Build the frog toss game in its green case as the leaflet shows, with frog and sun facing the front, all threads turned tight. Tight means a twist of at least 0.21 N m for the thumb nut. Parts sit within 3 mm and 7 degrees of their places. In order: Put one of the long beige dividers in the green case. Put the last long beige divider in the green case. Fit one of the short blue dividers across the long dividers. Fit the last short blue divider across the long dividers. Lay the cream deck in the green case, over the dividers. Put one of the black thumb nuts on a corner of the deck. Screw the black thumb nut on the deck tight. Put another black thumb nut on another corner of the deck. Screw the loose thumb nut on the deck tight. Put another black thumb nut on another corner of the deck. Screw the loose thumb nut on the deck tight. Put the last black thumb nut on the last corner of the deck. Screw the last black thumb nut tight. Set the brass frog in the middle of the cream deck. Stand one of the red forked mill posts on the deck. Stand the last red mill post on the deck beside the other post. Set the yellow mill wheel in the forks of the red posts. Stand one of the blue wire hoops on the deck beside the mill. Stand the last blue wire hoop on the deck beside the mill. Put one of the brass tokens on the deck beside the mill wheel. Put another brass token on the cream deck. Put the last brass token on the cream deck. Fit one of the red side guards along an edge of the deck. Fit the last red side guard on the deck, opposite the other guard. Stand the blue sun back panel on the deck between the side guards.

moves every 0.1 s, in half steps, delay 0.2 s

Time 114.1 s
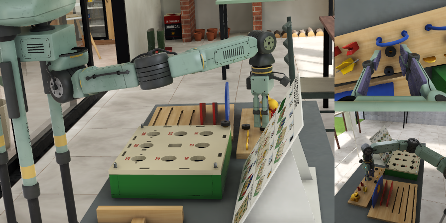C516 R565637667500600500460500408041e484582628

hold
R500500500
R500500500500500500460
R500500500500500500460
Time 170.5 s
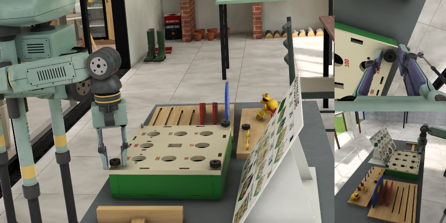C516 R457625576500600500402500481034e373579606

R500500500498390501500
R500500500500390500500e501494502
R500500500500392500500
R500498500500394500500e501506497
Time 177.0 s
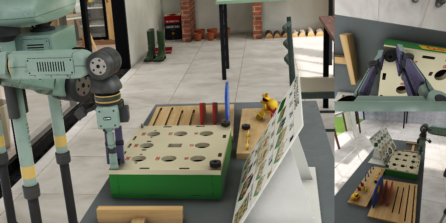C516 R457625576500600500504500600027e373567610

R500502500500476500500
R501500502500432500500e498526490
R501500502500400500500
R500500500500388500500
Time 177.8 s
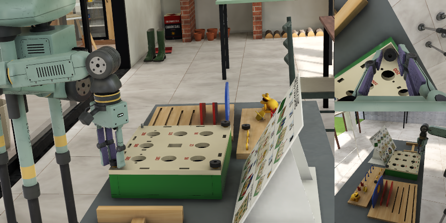C516 R457624576500600500422500563034e373575607

R500500500500388500500e502500499
R500500500498386501500
R500498500498386501500e500498500
R500500500500386500500e501494502
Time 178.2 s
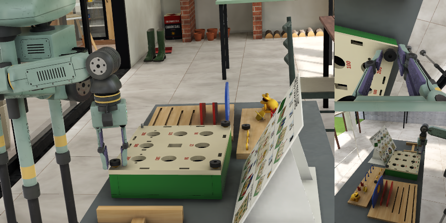C516 R457625576500600500400500496034e373579606

R499500498500384500500
R500500500500386500500e501506497
R500500500500386500500e501492502
R500500500498388501500
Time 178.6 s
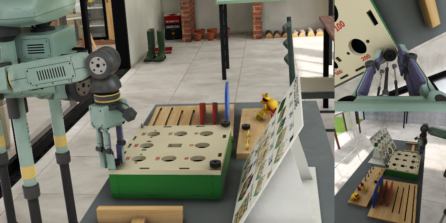C516 R457625576500600500444500417034e373579606

R500500500500386500500
R501500502500386500500e502498499
R500500500498384501500
R498500501498386501500e500500500
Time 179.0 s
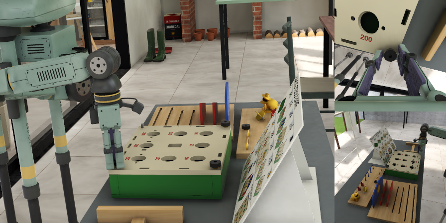C516 R457624576500600500511500401034e373580606

R500502500501388502500e501492502
R499500498501388502500
R500498500500384500500e501508497
R500500500500386500500e499494503
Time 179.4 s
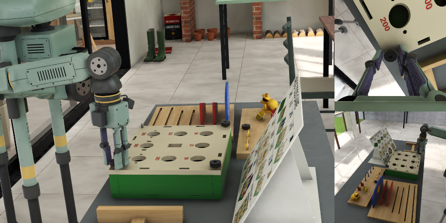C516 R457625576500600500586500450034e373579606

R500500500500386500500
R500500500500386500500e501510497
R500500500500388500500
R500500500498388501500
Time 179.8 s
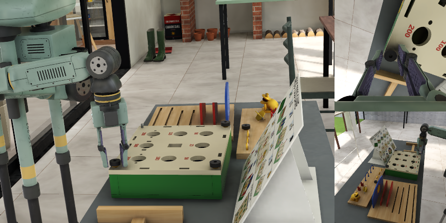C516 R457624576500600500595500530034e373579606

R500500500500410500500
R500500500500454500500
hold
hold
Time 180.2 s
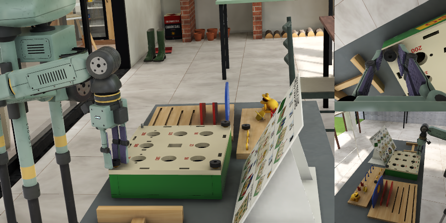C516 R457624576500600500558500582034e374584605

R500500500500500500466
hold
hold
hold
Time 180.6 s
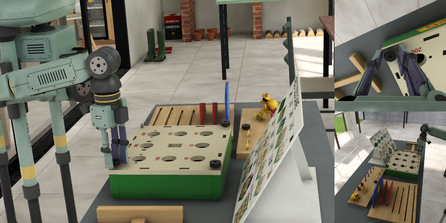C516 R457624576500600500553500585033e374584605

hold
hold
hold
hold
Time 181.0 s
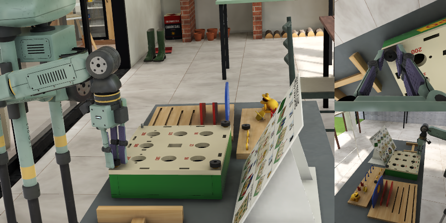C516 R457624576500600500553500585025e374584605

R500502500500526500500
R500502500500568500500
R500500500500600500500
R500500500500610500500
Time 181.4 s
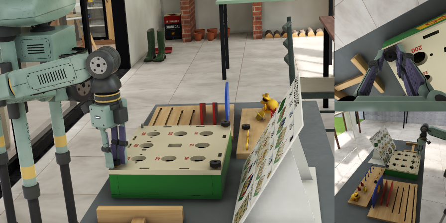C516 R457624576500600500564500577025e374584605

R500500500500616500500
R500500500500616500500
R500500500500614500500e499464512
R500500500500612500500
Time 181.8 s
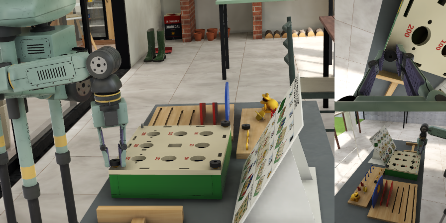C516 R457624576500600500600500507025e373579606

R500500500500614500500
R499500498500614500500
R499500498499614498500
R499500498499614498500e497492503
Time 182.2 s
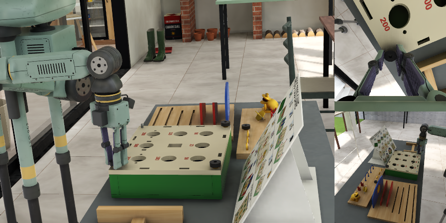C516 R457624576499600500574500432025e373571608

R499500498499612498500
R498500501499612498500e497506499
R498500501499614498500e497508499
R498500501500614500500e498502501
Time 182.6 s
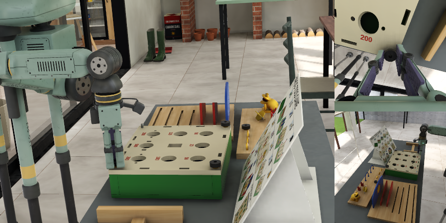C516 R457624576500600500500500400025e374568610

R497500499500614500500e498502501
R498500501500614500500
R498500501500614500500e497506499
R498500501500614500500
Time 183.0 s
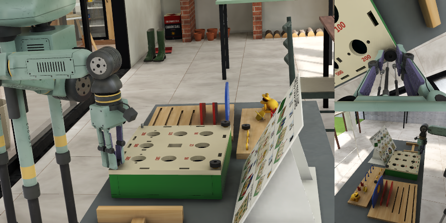C516 R457624576500600500427500431025e373568609

R498500501500616500500e498510496
R498500501500614500500e497506499
R498500501500612500500
R498500501500614500500e498500501
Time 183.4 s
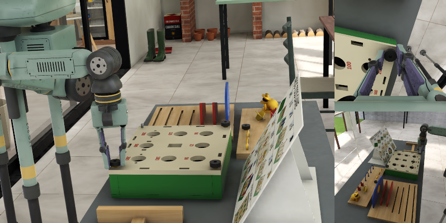C516 R457625576500600500400500508025e373568610

R498500501500614500500
R498500501500614500500e498508496
R499500503500612500500e497506499
R501500502499614498500e497506499
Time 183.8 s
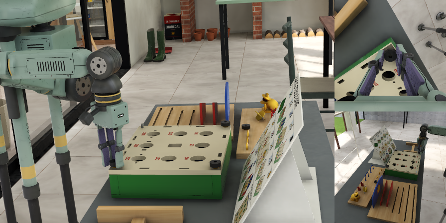C516 R457625576500600500437500578025e374567610

R500498500499590498500e497512497
R500498500499546498500
hold
hold
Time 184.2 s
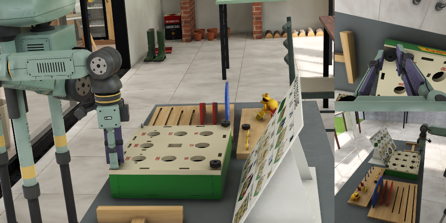C516 R457625576500600500502500600025e373569609

R500498500500500500510
R500498500500500500509
hold
hold
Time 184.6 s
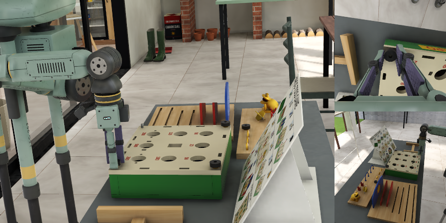C516 R457625576499600500504500600026e373570609

R500502500500492500500
R500502500500454500500
R501500502500412500500
R501500502500392500500
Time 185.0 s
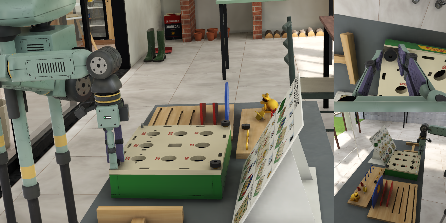C516 R457624576500600500498500600034e373570609

R500500500500388500500e499538487
R500500500500386500500
R500500500500384500500
R500500500500388500500e500500500
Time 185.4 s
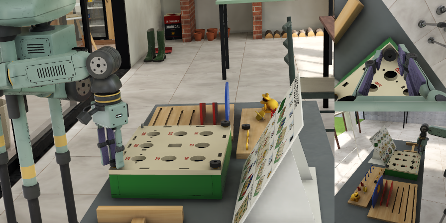C516 R457624576500600500437500578034e373576607

R500500500500388500500
R499500498498388501500
R500502500500386500500e499494503
R500500500500384500500
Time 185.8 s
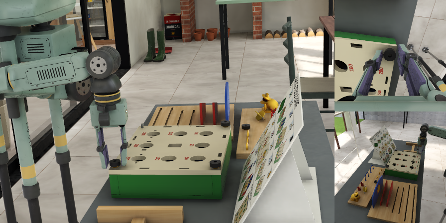C516 R457624576500600500400500497034e373578606

R500498500500388500500
R500500500500388500500e501494502
R500500500498386501500
R498500501498386501500e499506498
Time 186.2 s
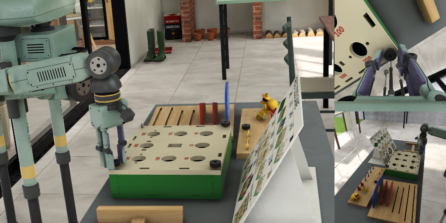C516 R457624576500600500435500424034e373580606

R500502500500386500500e501492502
R500500500500386500500
R500498500500388500500e501508497
R502500499500386500500e500498500
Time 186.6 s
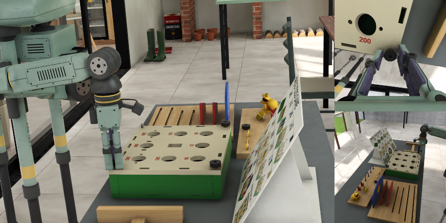C516 R457625576500600500512500401034e373579606

R499500498500386500500e501492502
R498500501500388500500
R500500500500388500500e502502499
R502500499498388501500e501492502
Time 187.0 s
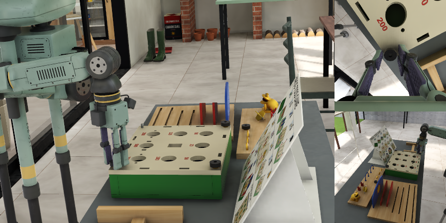C516 R457624576500600500581500442034e373578606

R500500500498386501500
R501500502500386500500e500500500
R500500500500386500500e501492502
R497498499498386501500
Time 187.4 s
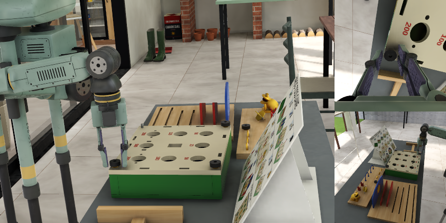C516 R457625576500600500598500519034e373579606

R500500500500394500500
R500502500501434502500
R500502500500474500500
R500500500
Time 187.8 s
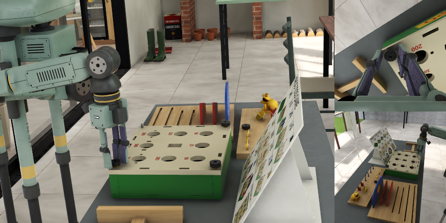C516 R457624576500600500557500582034e373581606

R500500500500500500466
hold
hold
hold
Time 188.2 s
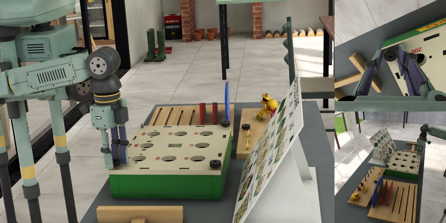C516 R457625576500600500553500585032e373582605

hold
hold
hold
hold
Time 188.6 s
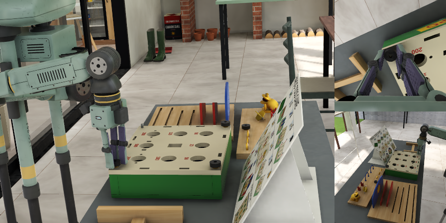C516 R457625576500600500553500585025e373582605

R501500502500508500500
R501500502500546500500
R501500502500588500500
R500500500500608500500e498468510
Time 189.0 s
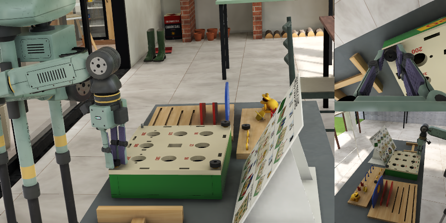C516 R457625576500600500558500581025e373582605

R500498500500612500500
R500498500500612500500
R500498500500614500500
R500498500500614500500
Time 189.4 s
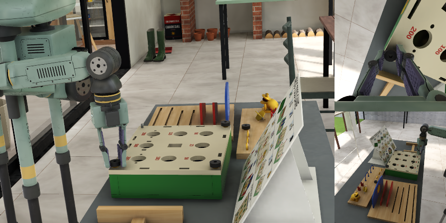C516 R457625576500600500598500518025e373576607

R500498500500614500500e502460514
R500498500499612498500e502478508
R500498500499614498500e499494503
R499498498499614498500e499496503
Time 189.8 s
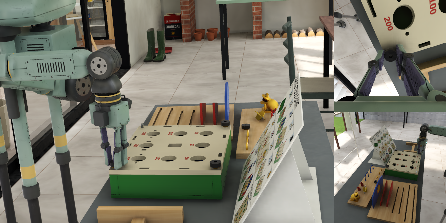C516 R457625576500600500580500440025e373569609

R499498498499612498500e499506498
R499498498500612500500
R499498498500614500500e499504498
R499498498500616500500e498500501
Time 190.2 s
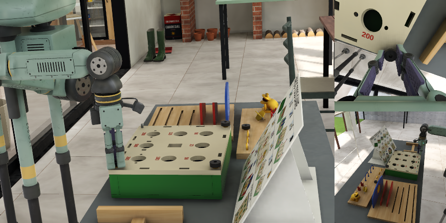C516 R457625576500600500511500401025e373568610

R497498499500612500500e497506499
R497498499500614500500e498502501
R497498499500614500500e499496503
R497498499500614500500e498502501
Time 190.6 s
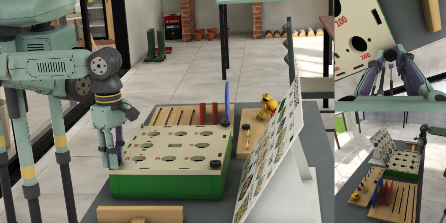C516 R457625576500600500435500424025e373569609

R498498501500614500500
R498498501500612500500e496498502
R498498501500612500500e496504500
R498498501500612500500e496498502
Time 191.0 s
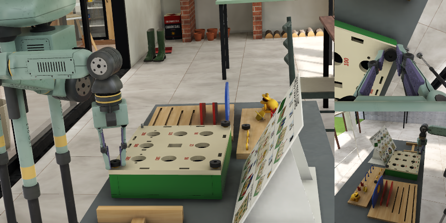C516 R457625576500600500401500487025e374568610

R498498501499614498500e496502502
R498498501499614498500
R498498501500612500500e497496503
R499498503500614500500e497504499
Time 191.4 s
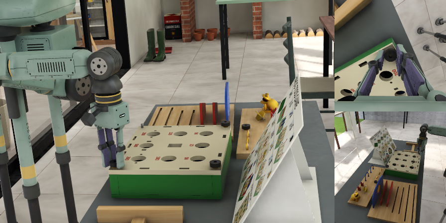C516 R457625576500600500430500571025e374568609

R499498503499606498500
R499496503499568498500
R499496503500528500500
hold
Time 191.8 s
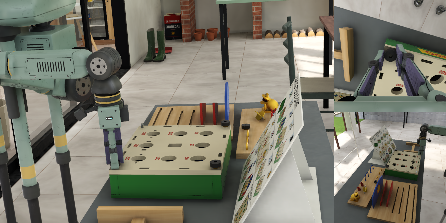C516 R457625576500600500499500600025e373567610

hold
R501496502500500500510
R501496502500500500509
hold
